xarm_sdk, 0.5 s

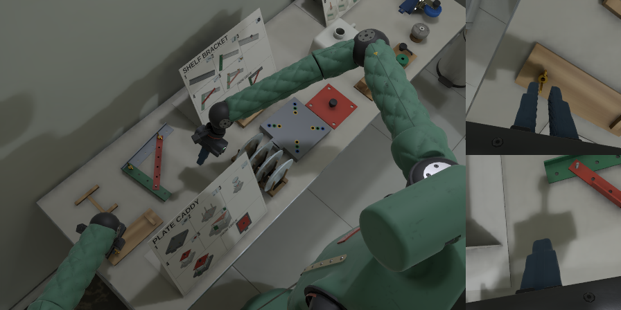R 685 -97 112, -5 47 -88, 99 11 0, 0. L 673 310 67, 0 0 -100, 31 -95 0, 14. Base. Camera 202 462 1649, 24 -38 -89, -72 -69 10
right.set_servo_cartesian([685.5, -96.7, 111.8, -180.0, -28.0, 96.1])
right.set_gripper_position(0)
left.set_servo_cartesian([672.8, 309.8, 66.5, -179.9, 0.2, 18.1])
left.set_gripper_position(109)
base.move(0.0, 0.0, 0.0)

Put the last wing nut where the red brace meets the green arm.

right.set_servo_cartesian([685.4, -97.0, 111.9, -180.0, -28.0, 96.2])
left.set_servo_cartesian([672.2, 310.3, 38.8, -180.1, -0.1, 16.5])
base.move(-0.1, 0.0, 0.0)
